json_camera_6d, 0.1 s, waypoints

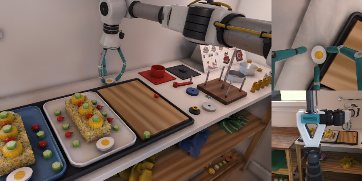R -119 -58 908, -11 83 54, 51 51 -69, 57, tips 0 -35 199, 30 17 200, -30 17 199. Camera 458, 9 -86 -51
{"arm": {"position": [-0.119, -0.058, 0.908], "rotation": [0.852, -0.199, 0.483, 0.511, 0.514, -0.689], "gripper": 0.057, "thumb": [0.000, -0.035, 0.199], "index": [0.030, 0.017, 0.200], "middle": [-0.030, 0.017, 0.199]}}

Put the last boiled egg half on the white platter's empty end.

{"arm": {"position": [-0.120, -0.048, 0.915], "rotation": [0.853, -0.199, 0.483, 0.510, 0.515, -0.689], "gripper": 0.057, "thumb": [0.000, -0.035, 0.199], "index": [0.030, 0.018, 0.200], "middle": [-0.030, 0.017, 0.199]}}
